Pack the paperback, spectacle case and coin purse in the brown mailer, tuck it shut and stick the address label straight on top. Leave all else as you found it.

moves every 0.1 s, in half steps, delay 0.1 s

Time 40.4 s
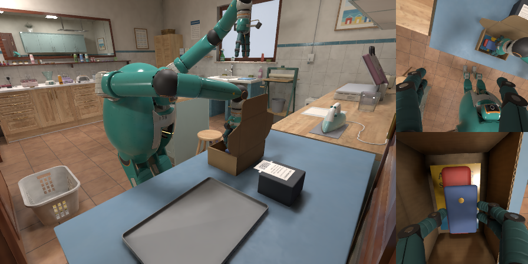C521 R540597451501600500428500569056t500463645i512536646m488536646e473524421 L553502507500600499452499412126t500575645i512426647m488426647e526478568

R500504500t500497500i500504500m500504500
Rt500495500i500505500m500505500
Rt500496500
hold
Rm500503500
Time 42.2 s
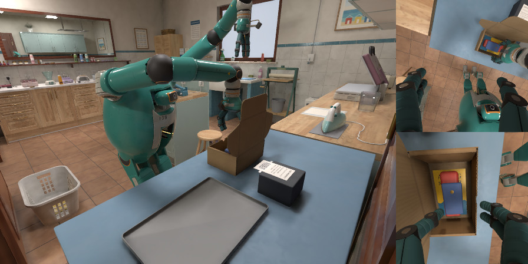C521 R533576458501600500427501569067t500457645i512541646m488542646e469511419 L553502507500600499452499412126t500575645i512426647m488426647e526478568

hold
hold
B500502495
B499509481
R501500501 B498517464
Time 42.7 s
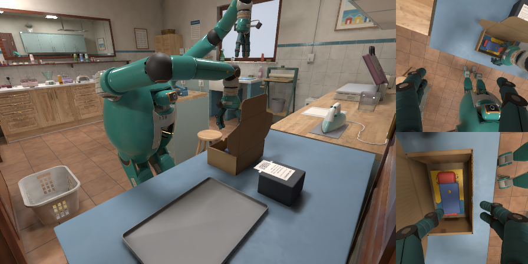C521 R532576457501600500428500570067t500457645i512541646m488542646e467511419 L553502506500600499451499413126t500575645i512426647m488426647e527478568

B497524449
B497528440
B498530436
B498529437
B498525445
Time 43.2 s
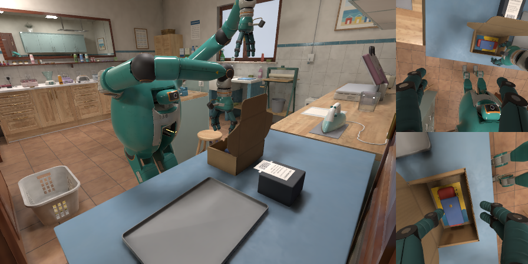C521 R523576450501600500444500583067t500457645i512541646m488542646e451511426 L553502493499600499434499425126t500575645i512426647m488426647e542478557

B498518458
B499511476
hold
hold
hold
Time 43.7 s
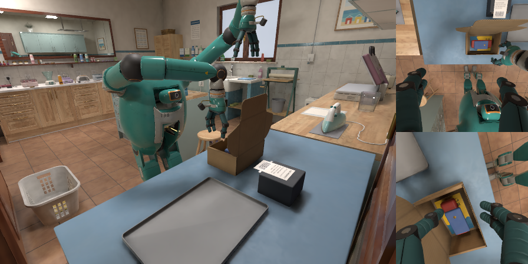C521 R518576446501600500454500589067t500457645i512541646m488542646e445511430 L553502486499600499427499432126t500575645i512426647m488426647e546478553

hold
hold
R500494497t500503500i500497500m500497500 L507510499497508500500t500497500i500503500m500503500e501498510
R500486492500498497500t500511500i500489500m500489500 L514520492496518498500t500489500i500511500m500511500e501496510
R500478486502496496500t500512500i500488500m500488500 L523528489494526497500t500488500i500512500m500512500e505502514
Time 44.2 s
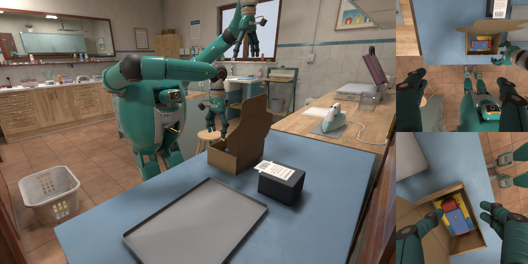C521 R518575446501600500453500588065t500459645i512540646m488540646e444510429 L554503486500600498424498435126t500573646i512428647m488428647e547478554

R499472482502494496500t500512500i500488500m500488500 L526534487492532497500t500489500i500511500m500511500e509506516
R501464477500492494500t500501500i500499500m500499500 L530538488490534498500t500492500i500511500m500511500
R501460475502492493500t500506499i500496500m500496500 L530538488489534497500t500494500i500511500m500511500
R501462472502492493500t500504500i500496500m500496500 L531540487490534496500t500495500i500511500m500511500
R501460469502492493500t500505500i500496500m500496500 L531538487492536497500t500495500i500511500m500511500
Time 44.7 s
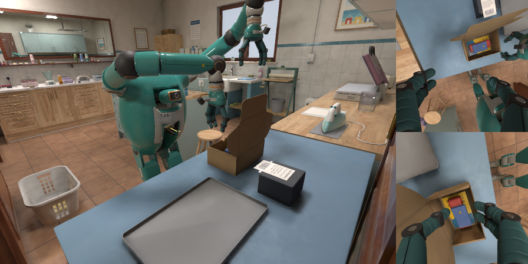C521 R518566440506600502448502585041t500471645i512529646m488529646e440507427 L561513482501599490408497461094t500558646i512447647m488447647e551483558

R501460469502492493500t500502500 L531538487492536497500t500493500i500511500m500511500
R501462469502492493500t500503500i500498500m500498500 L531538487490534496500t500492500i500511500m500511500
R501462469500492494500t500507498i500494499m500494499 L530540485490534496500t500491500i500512500m500512500
R501464466500492494500t500501500i500499500m500499500 L529540487490534498500t500491500i500512500m500512500
R502466462502492493500t500498501m500500501e492488500 L529540487490536498500t500491500i500512500m500512500
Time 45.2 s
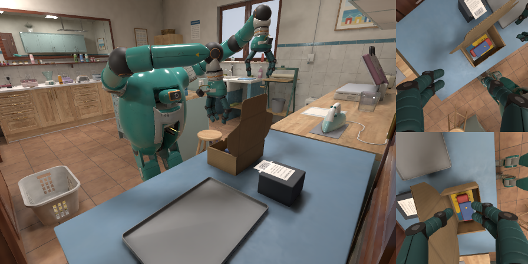C521 R518555431512599503441504581029t500478644i512523646m488524646e437505426 L570524478500598482400498494068t500547646i512463647m488463647e556490559

R504468460502492493500i500503501m500502501 L529540487492536497500t500492500i500507500m500507500
R505470462500492492500t500497501 L526542487490534496500t500489500i500506500m500506500
R507476458502492493500 L526544487490534496500t500488500i500504500m500504500
R508484454500492494500 L523544486492534497500t500488500
R512490455500492494500 L522544485492536497500t500493498i500508498m500508498
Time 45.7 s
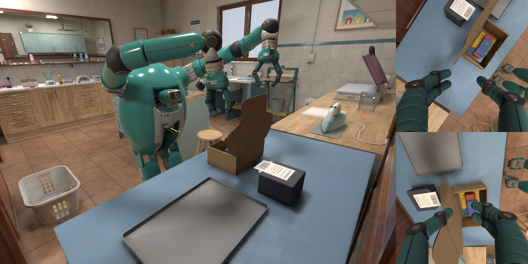C521 R520547420518598506436507576034t500474646i512525647m488525647e436504426 L577535475495596474404502527042t500532646i512474647m488474647e560498559

R515502458502492493500 L519546485490536498500t500496500i500501500m500501500
R515512461500492492500 L516548488489534497500t500498500
R515520472499494493500 L510548488490534496500
R513522482500494494500 L507544487492532497500
R509520489 L505536487493526498500
